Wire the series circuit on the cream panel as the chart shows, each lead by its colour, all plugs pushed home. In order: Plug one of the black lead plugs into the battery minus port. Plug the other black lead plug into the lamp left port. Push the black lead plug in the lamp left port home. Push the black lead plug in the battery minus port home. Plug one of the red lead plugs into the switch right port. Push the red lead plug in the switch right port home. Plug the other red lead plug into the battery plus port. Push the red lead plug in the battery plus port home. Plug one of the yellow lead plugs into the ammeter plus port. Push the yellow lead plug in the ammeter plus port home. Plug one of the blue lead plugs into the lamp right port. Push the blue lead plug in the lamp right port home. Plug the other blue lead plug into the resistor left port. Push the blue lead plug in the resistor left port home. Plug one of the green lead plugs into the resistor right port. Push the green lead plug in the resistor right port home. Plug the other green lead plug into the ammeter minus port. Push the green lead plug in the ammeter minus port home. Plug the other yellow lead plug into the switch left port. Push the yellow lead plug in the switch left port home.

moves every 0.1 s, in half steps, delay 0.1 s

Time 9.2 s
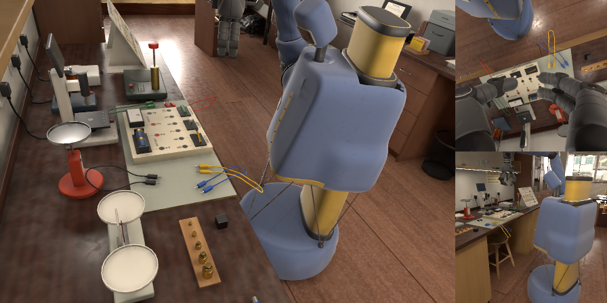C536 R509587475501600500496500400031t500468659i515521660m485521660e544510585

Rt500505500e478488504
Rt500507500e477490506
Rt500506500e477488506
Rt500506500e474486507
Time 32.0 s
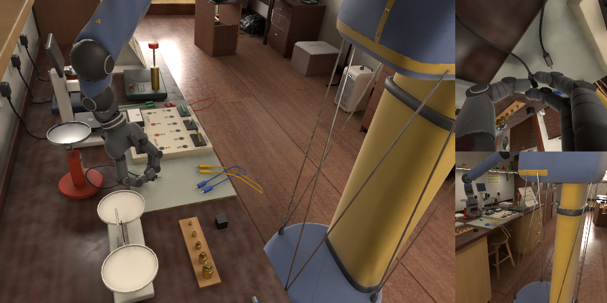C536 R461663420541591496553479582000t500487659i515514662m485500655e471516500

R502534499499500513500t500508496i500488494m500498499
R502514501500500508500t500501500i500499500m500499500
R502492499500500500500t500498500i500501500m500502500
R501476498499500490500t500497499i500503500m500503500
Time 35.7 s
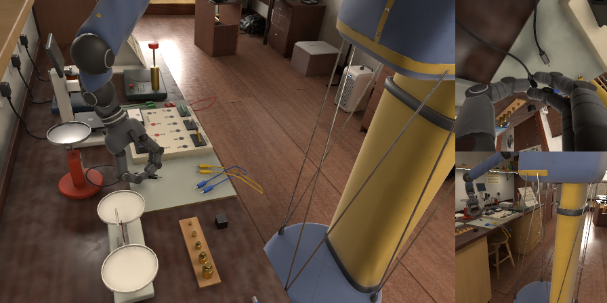C536 R461658421542590494556479580000t500486659i515513661m485503657e469513506

R501418549500494500500i500488493e490436553
R505422578500490500500e489432565
R506444604500486500500t500509494i500486492m500498499
R507472623501486498500t500511494i500485492m500497499
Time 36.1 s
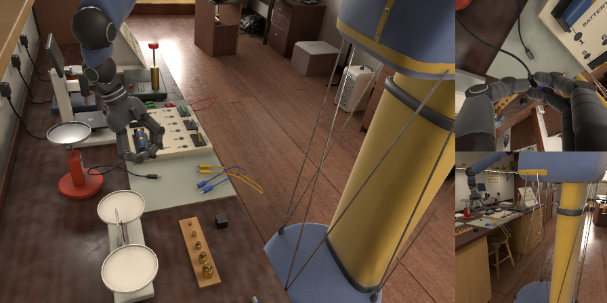C536 R461643434541591496552480583000t500486659i515513661m485503657e467499522

R506492621501486498500t500512492i500484491m500496498
R505498602501488502500t500514491i500482490m500496498e502474560
R510502572503488524500t500515490i500481488m500496497e504458553
R512500544501488549500t500512492i500483490m500498499e505450557
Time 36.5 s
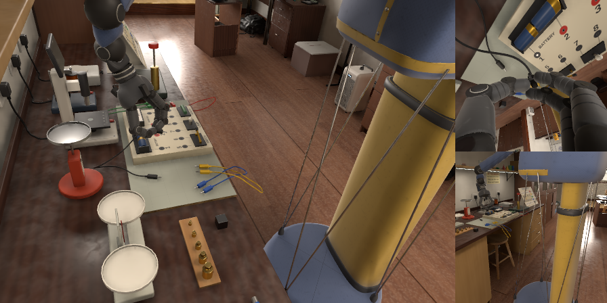C536 R462642457540592500545481587000t500487659i515514662m485501656e468491537

R515502523501488562500e505462548
R512506513499490565500t500513491i500481489m500497498
R510510506499492565500t500514490i500481488m500496497
R506512500497492565500e496506487
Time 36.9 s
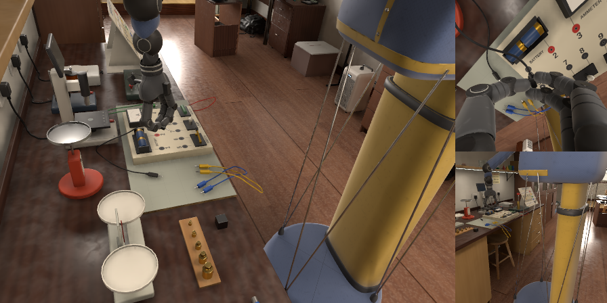C536 R462643463498600502541500591000t500487659i515514662m485500656e469486544

R507516494497492565500t500516490i500479488m500495497
R506516492497492565500
R506518490499492565500
R503520489498492567500
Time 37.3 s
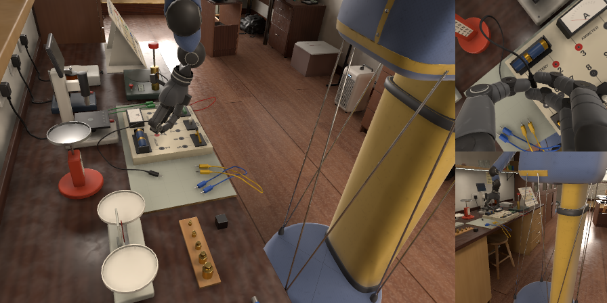C536 R461647462454589498531518593000t500488659i515514662m485500656e467493535

R503524487497492563500e505610436
R505530486497492555500e517632479
R505530488498494544500e521624500
Ri500478487m500494497e514572504
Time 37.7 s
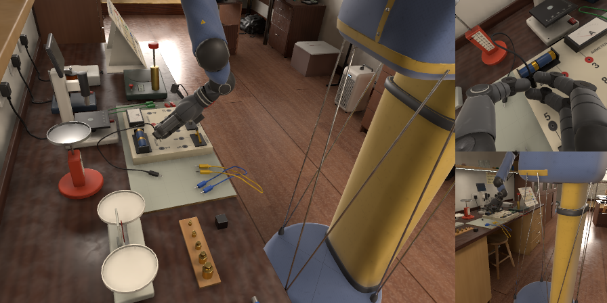C536 R461651459424565493516529594000t500488659i515514662m485500656e470517530

R503504497
R503498495t500515490m500495497
R505500495501500504500t500512493i500481489m500498499
Rt500508495i500484491m500501500
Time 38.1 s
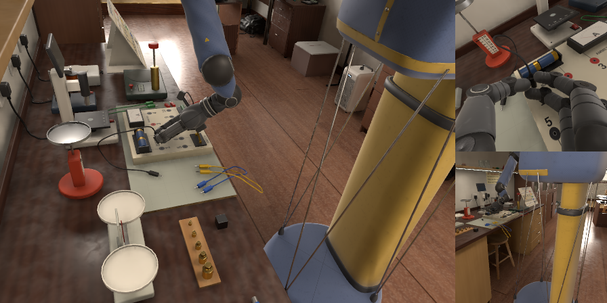C536 R461653459420559492513530594000t500487659i515514662m485499656e471521531

Rt500507496i500485492m500502501
hold
R504496499
R509498504
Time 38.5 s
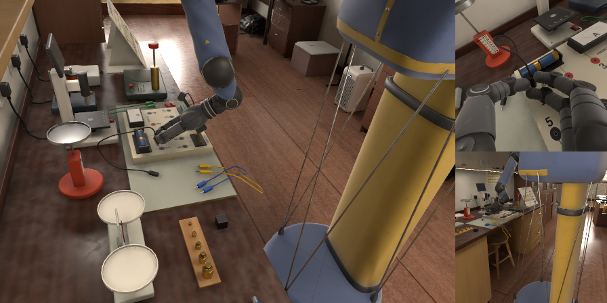C536 R461653459419558492513530594000t500487660i515513662m485501657e471522531

R514500506
R511502503
R508502498
R505502496
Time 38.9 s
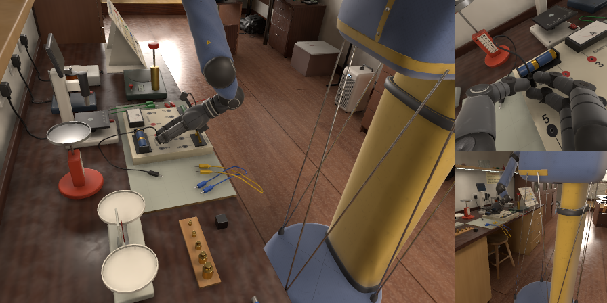C536 R462654460419558492513530594000t500487660i515513662m485501657e472523532

R506504498
R504504499
R504504499
hold
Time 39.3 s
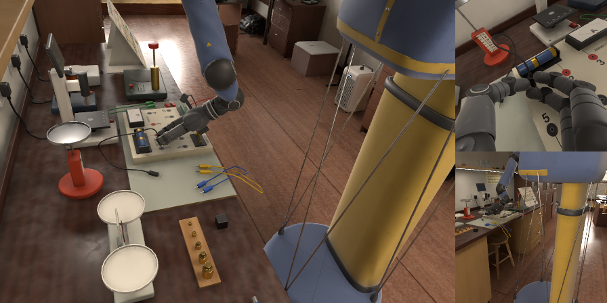C536 R462655460419558492513530594000t500487660i515513662m485501657e471523531

R505500496
R505500496
R507500496499500498500
R510500497501500496500
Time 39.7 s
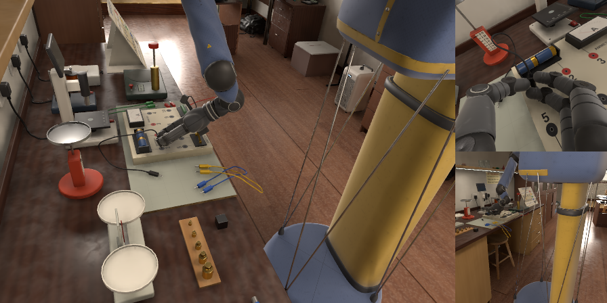C536 R463656460419558492513530594000t500487660i515513662m485501657e471523530

R513498496502500493500
R515498496501500487500t500510494i500485491m500499499
R513500496502500483500i500484491m500498499e489456491
R507500494501500481500t500509495i500486492m500499500e490452503
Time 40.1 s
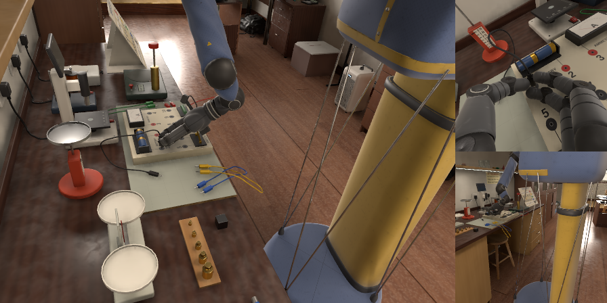C536 R465656460423564492515529595000t500486661i515512662m485501657e471519530

R505502496502500483500e491460507
Rt500511493i500485491m500499499
Rt500509494i500486492m500500499
hold
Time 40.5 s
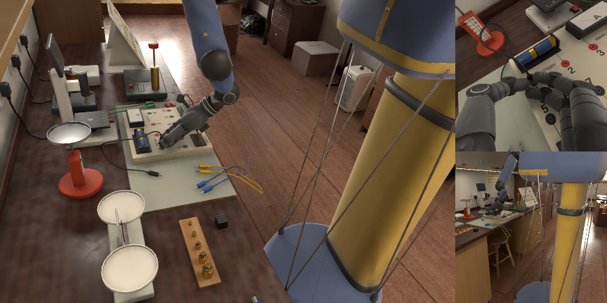C536 R465657459429570493517527595000t500486661i515512661m485501657e470516531

Ri500487493
Rt500506496i500491495
Rt500501499i500498499
Rt500499500i500501500m500501500
R503498497t500497500i500503500m500503500
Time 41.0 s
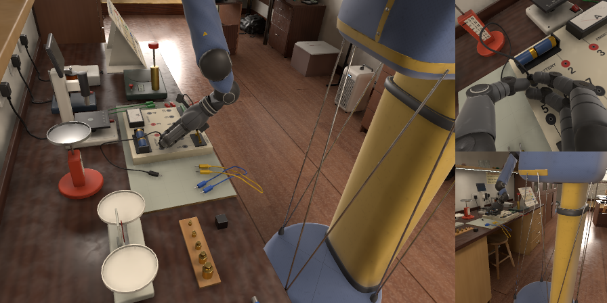C536 R465657459429570493517527595000t500486661i515512662m485501657e470515532

Rt500496500i500504500m500504500
Rt500495500i500506500m500508501
Rt500495499i500505499m500513502
Rt500498498i500502499m500512503
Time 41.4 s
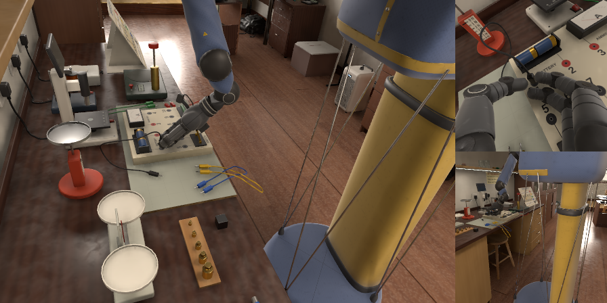C536 R465657459429570493517527595008t500481661i515517661m485507657e470516531

hold
hold
R502494499504498491500m500502501e496478509
R502488499512492468500e498460554
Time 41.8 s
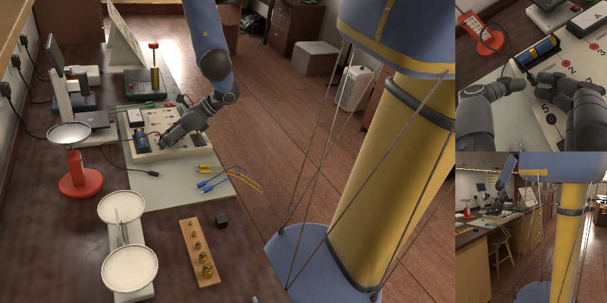C536 R465657459430571493517526595015t500480659i515518661m485517659e470515532

R499482498518484445500e508460595
R497480497519480434500e516484610
R495482497516478431500e523516599
R494482500511476428500e526536580
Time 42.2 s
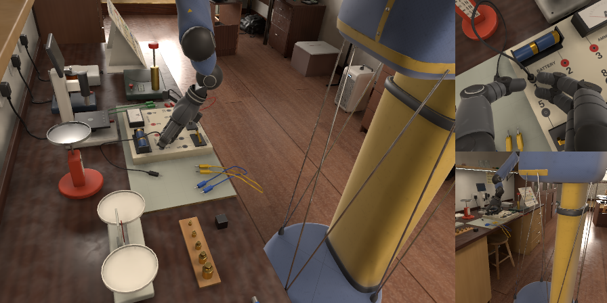C536 R466656460461592498514508599015t500480659i515518661m485518660e472512550

R494482500508476431500e523548552
R496486499504484453500e515538523
hold
hold
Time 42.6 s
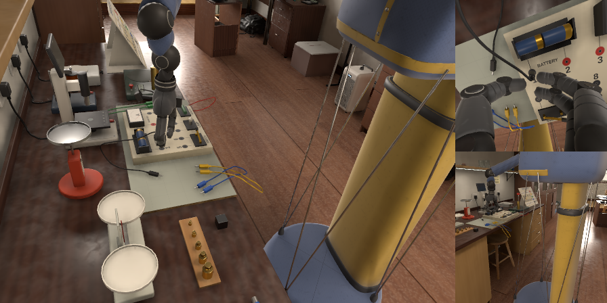C536 R465653460499600500502500600015t500480659i515518661m485518660e475518557

R504498499
R502498499500498500500
R504500501500490500500
R506502500500484500500t500505500i500495499m500496500
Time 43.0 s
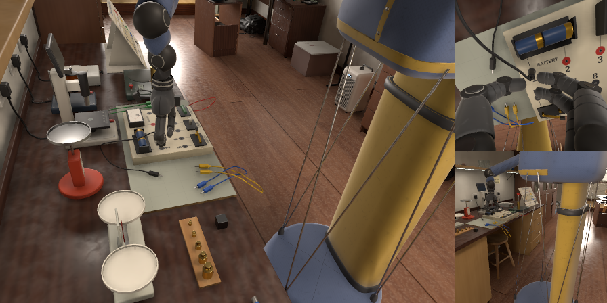C536 R466653460500600500501500600015t500480659i515518661m485518660e475518557

R506500498500486500500t500506500i500494499m500495500
Rm500495500
Rt500504500i500495500m500495500
Rt500503500i500495500m500495500
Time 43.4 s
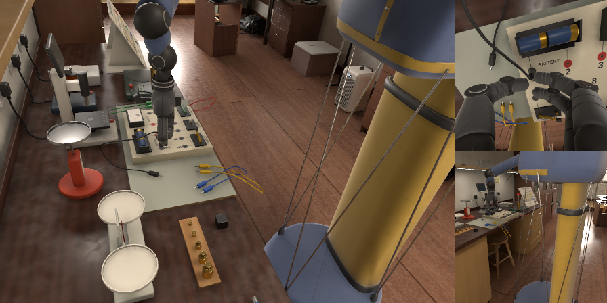C536 R466654460500600500493500600005t500486659i515513660m485513660e475518557

Rt500504500i500501500m500495500
R502498499t500504500i500502500m500496500
R500498500t500501498i500498499m500499499
R498500501t500502498i500495499m500498499
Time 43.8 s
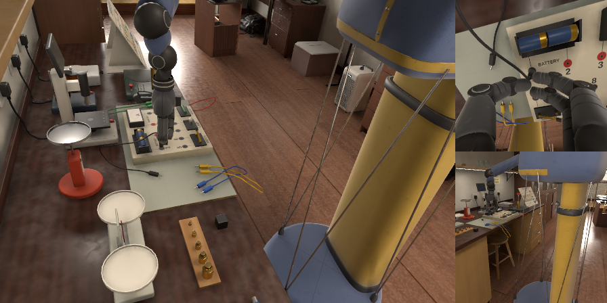C536 R466654461500600500493500600000t500490659i515512660m485508660e475518557

R498502499t500502498i500494499m500498499
R501506498t500501499i500497499
R501508498i500498500
R502510499
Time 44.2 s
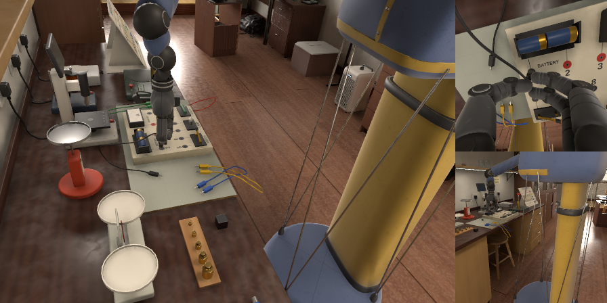C536 R466654461500600500493500600000t500491656i515509658m485506659e475518557

R501514498t500500501
R501516498
hold
hold
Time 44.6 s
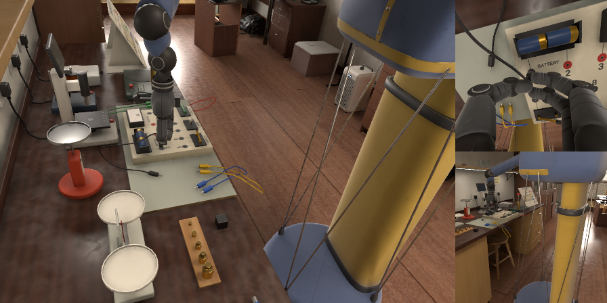C536 R465655461499600500493500600000t500491655i515509657m485506659e475519557

hold
R504516499
hold
R504518499
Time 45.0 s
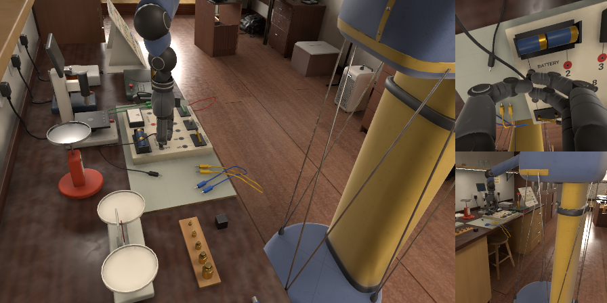C536 R465655461499600500493500600000t500491655i515509657m485506659e475519557

hold
hold
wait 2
R503510503
R502504508
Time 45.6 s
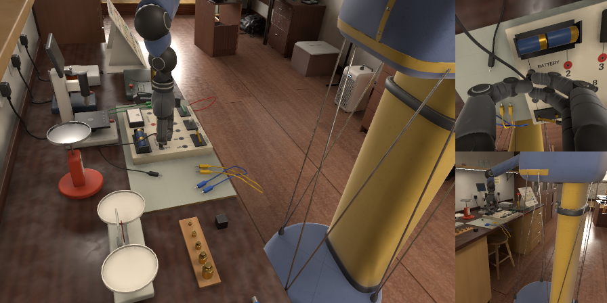C536 R465655461499600500493500600000t500491655i515509657m485506659e475519557

R502506506
R503510503
R504512501
R504514499
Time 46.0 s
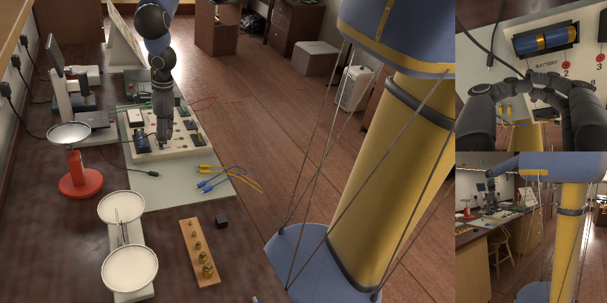C536 R465655462499600499493500600000t500492655i515508657m485506659e476518558

hold
hold
Rt500499502
Rt500500502i500498500
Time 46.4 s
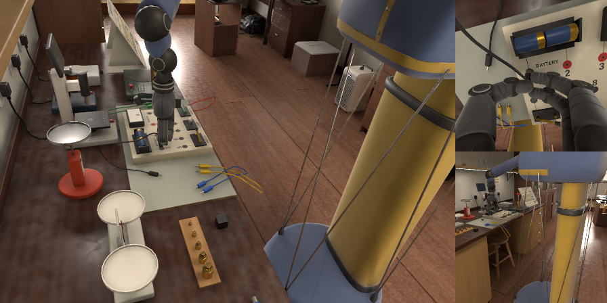C536 R466656462500600500493500600000t500492655i515508659m485506659e476519558

Ri500497499m500499499
Rt500501501m500498499
R499504502
R498502507t500501501i500496499m500498499
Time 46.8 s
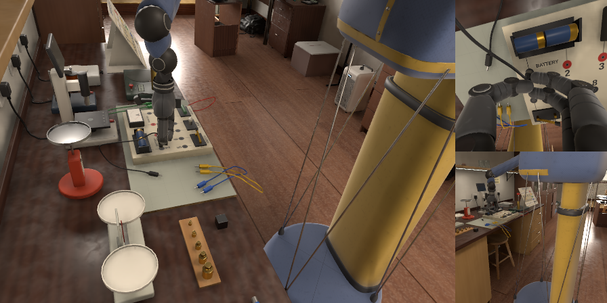C536 R466656462500600500493500600000t500493655i515508659m485506659e476519558

Rt500502501
R499504502m500497499
Ri500496498
hold
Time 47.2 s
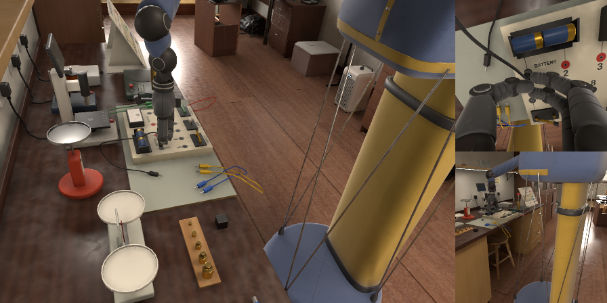C536 R466656463500600500493500600000t500494655i515507659m485506659e476519559

hold
hold
R498500501
R500496500
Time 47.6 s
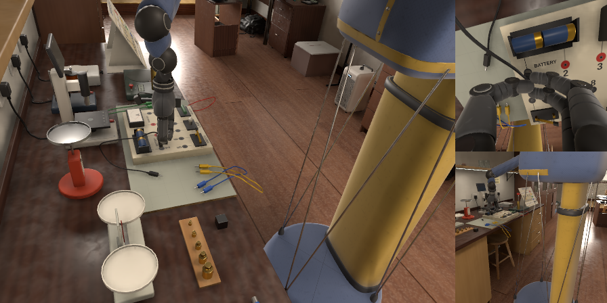C536 R466656463500600500493500600000t500494655i515507659m485505659e476519559

Rt500498501i500500499m500501499
Rt500492502i500507501m500508500
Rt500488503i500511501m500512501
Rt500487504i500510502
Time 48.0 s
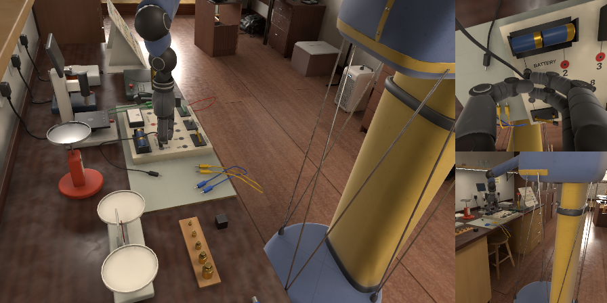C536 R466656463500600500493500600000t500490655i515510659m485509659e476519559

R498498499t500489504i500506501
Rt500491503m500503500
hold
R499498498t500496502
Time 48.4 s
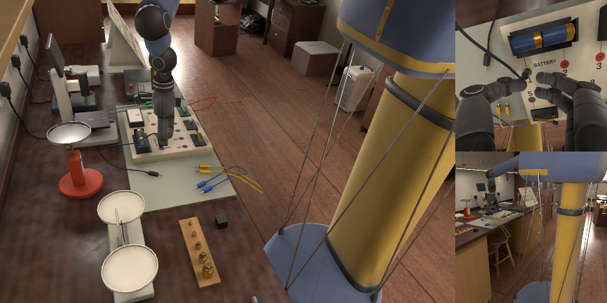C536 R466656463500600500493500600017t500478659i515518660m485518660e476519559

R502488491t500500501
R503480487t500503500
R501482489t500504499
R502492493
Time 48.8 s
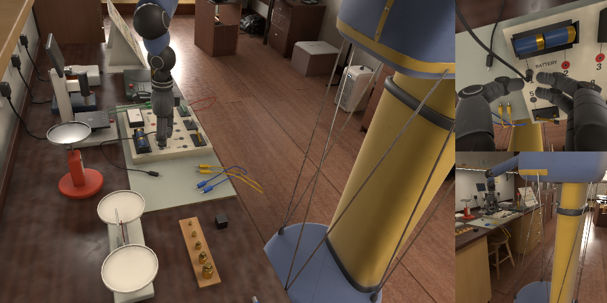C536 R465654461500600500493500600017t500478660i515518660m485518660e475518558

hold
hold
R502498499i500499500m500499500
Rt500505500i500495500m500495500
R502496499t500501500i500501500m500500501
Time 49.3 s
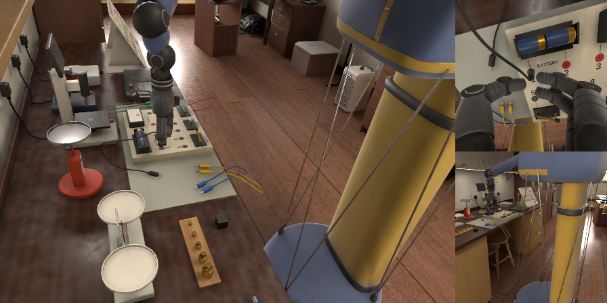C536 R465654461500600500493500600015t500480659i515517660m485518660e475518557

Rt500499500i500502500m500501500
Rt500495500i500505500m500505500
R503490497
R504480499t500497500i500503500m500504500
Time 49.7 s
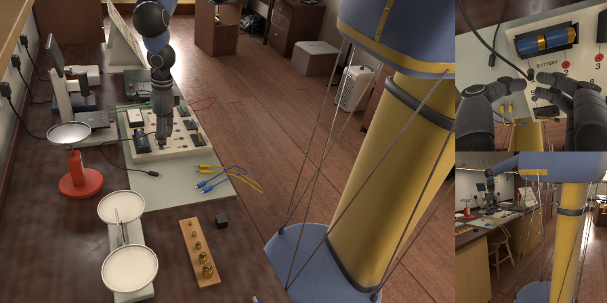C536 R465653461500600500493500600017t500479659i515519660m485519660e475517557

R504470499t500492500i500508500m500508500
R503462497t500497500i500503500m500503500
R500448492t500491500i500510500m500509500
R497440480501504498500t500507500i500495500m500495500
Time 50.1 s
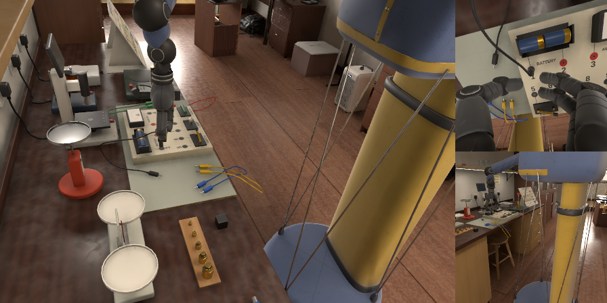C536 R465647461500600500493500600028t500474659i515524660m485525660e475513559

R493440452500520485500i500495500m500495500
R486452425498538471500t500507500i500494500m500495500e484496442
R479488415500552461500t500500499e481508416
R478530421504558453500t500501498i500497498m500497498e486526404
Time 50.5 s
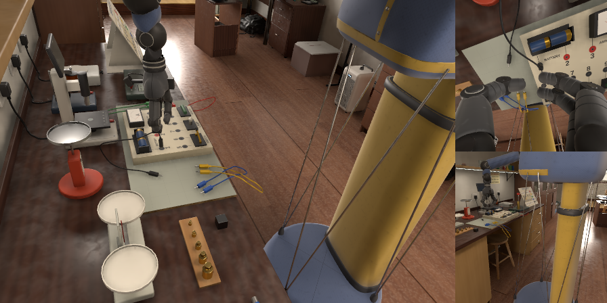C536 R463636450513599498512501599019t500479659i515521660m485522660e471511548

R482564436508558452500t500500499i500497500m500496500e496558402
R486576450511552456500t500501499i500497499m500497499e506576403
R493574467508536469500t500506498i500494498m500494498e508568417
R496556476506520484500t500500501i500499500m500499500e507540436
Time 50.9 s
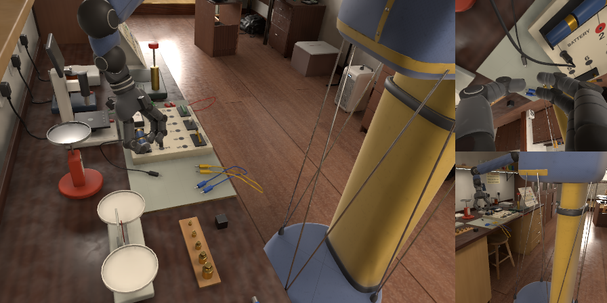C536 R460650437543590493547484587016t500480657i515518660m485518659e471524528

R499530488503510495500t500503499i500497499m500497499e502516464
R503508495t500498502i500502502m500502502e503508487
Ri500502501e501502498
hold
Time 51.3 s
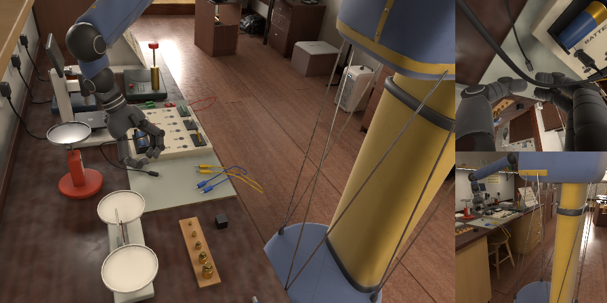C536 R460656435547588491552481583012t500482658i515516659m485517659e472525524

R502502499
R500520500499500498500
R500538500499502496500
R504546499498504501500
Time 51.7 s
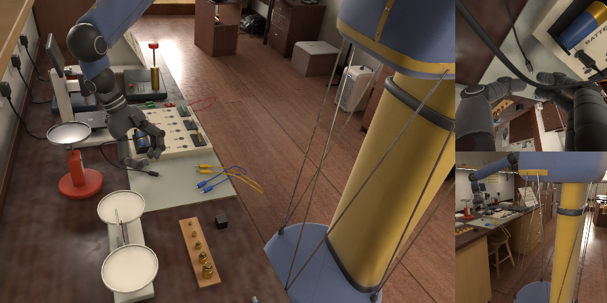C536 R460659435547588491552481583014t500481658i515518660m485518660e472528522

R510544497498502509500
R512536499
R512524497t500505500i500496500m500496500
R508512498501500502500i500495500m500495500
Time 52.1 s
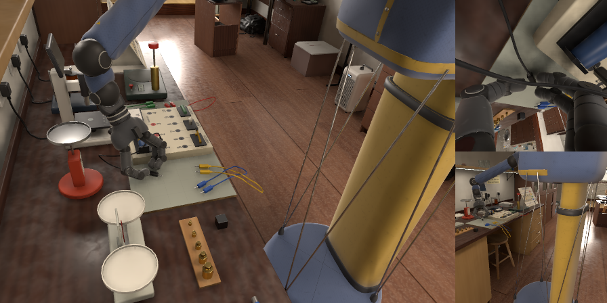C536 R461667435545589490554483583014t500481658i515518660m485518660e474533523

Rt500505500i500495500m500495500
Rt500504500i500495500m500501500
Rt500499500i500495500
Rt500504496i500495497m500494497
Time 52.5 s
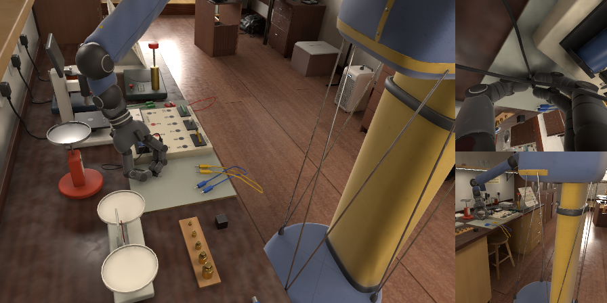C536 R461668435544589490554483583006t500486659i515514660m485515661e474533523

R504498499t500505496i500494497m500492497
R504492499t500505497i500496498m500494498
R503482497i500496498m500494498
R501470498500500494500t500506497i500495498
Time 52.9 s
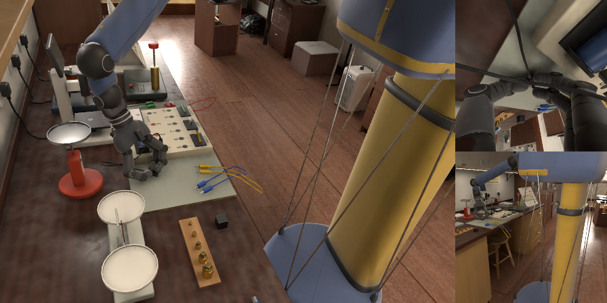C536 R462668435544589490554483583005t500485658i515513660m485512659e474532524

R502462499500500485500t500507497i500494497m500496499
R502458499t500507496i500493496m500497499
R504456499t500507496i500492496m500497499
R502468499
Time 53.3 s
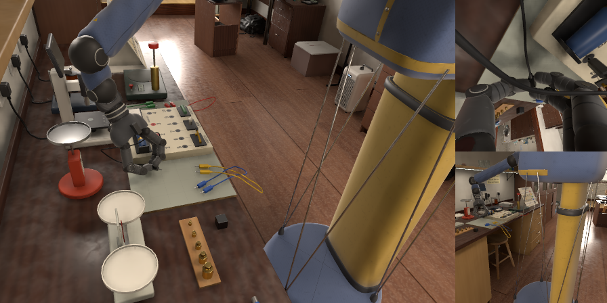C536 R462660435549586490553480582001t500487658i515514661m485506657e473529524

Ri500491496
Rt500507496
hold
R502492501499502498500
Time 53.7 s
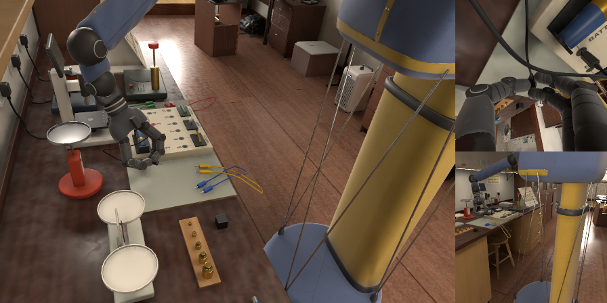C536 R462658435550586490553480583000t500488658i515514661m485505657e472528524

R505468511499512498500
R508442521500526500500
R510428528500546500500t500508496i500489495m500498500e505464621
R513426532500562500500t500509495i500488494m500497499e510448640
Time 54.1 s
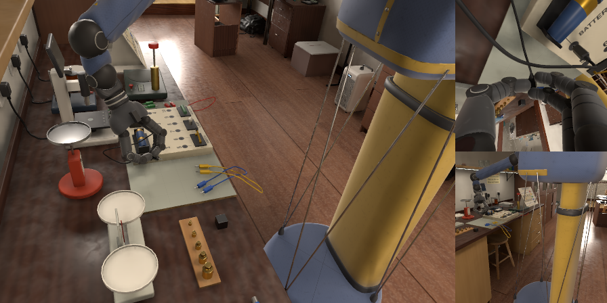C536 R462650438548586484563479575000t500488658i515515661m485505657e473524540

R514430536499570498500t500511493i500486492m500496498e518440647
R518440541498574499500t500511493i500485492m500496498e529444650
R517452547498578499500t500512493i500484492m500496498e538442645
R520464557498584499500t500512492m500496498e547442641
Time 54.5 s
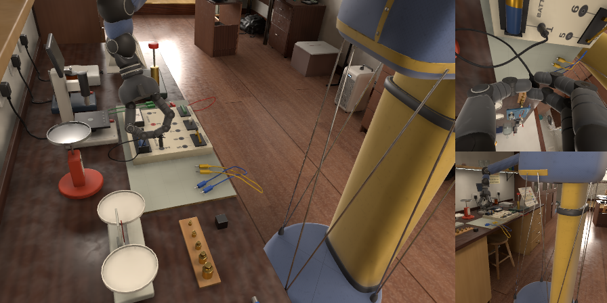C536 R464638445533587463591480535000t500489658i515514661m485502656e478511570

R522474564497590497500t500513492m500496498e565472644
R525486568495592497500t500514491i500483491m500495497e578508640
R525494568498592499500i500482491e583528627
R522498564498592501500e570520597
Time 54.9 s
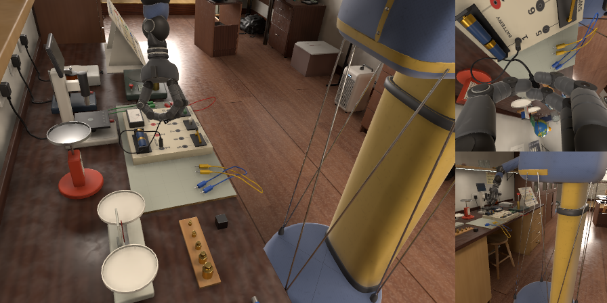C536 R467634458505587450594479474000t500490658i515514661m485502656e492509597

R519498561498592501500t500515490i500481490m500494497e559510577
R521498561500592500500e547514558
R523500560500592500500e538524539
R520500557500584500500e522520519
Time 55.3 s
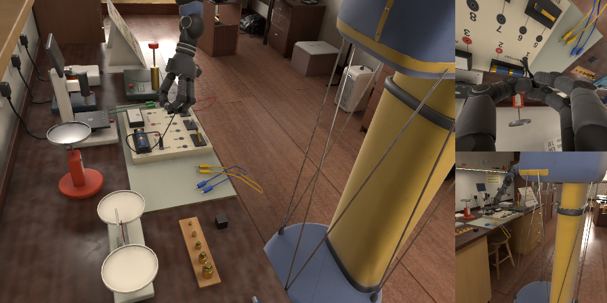C536 R470634472474587458558479421000t500490659i515514662m485501657e502512609

R516500552500578500500
R515500546502570499500
R513502540502560499500
R512502534502552501500
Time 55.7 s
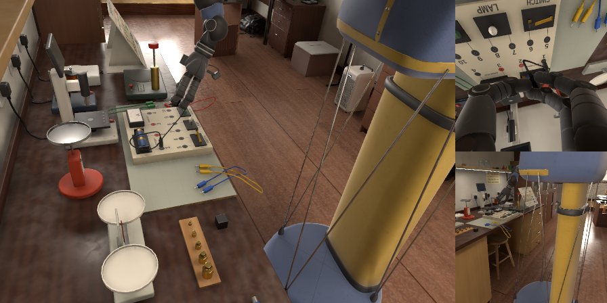C536 R473634483456587477510479403000t500490659i515514662m485501657e502515608

R512504534504550501500e462508452
R510510530504550499500e453510436
R509520525503550497500e450518423
R508526523505548495500e450522416
